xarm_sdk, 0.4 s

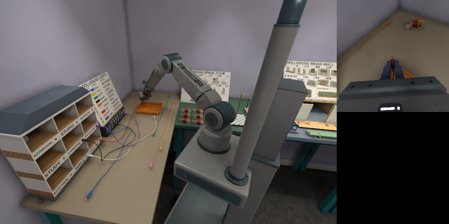R 767 -296 860, 63 -31 -71, -44 -90 0, 11. Base. Camera -57 652 1426, 45 -75 -49, -86 -52 2
arm.set_servo_cartesian([766.9, -295.6, 859.5, -179.9, -44.4, -26.3])
arm.set_gripper_position(82)
base.move(0.0, 0.0, 0.0)

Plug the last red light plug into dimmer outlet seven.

arm.set_servo_cartesian([704.7, -244.9, 869.4, -180.2, -44.4, -12.5])
arm.set_gripper_position(0)
base.move(-0.1, 0.0, 0.0)
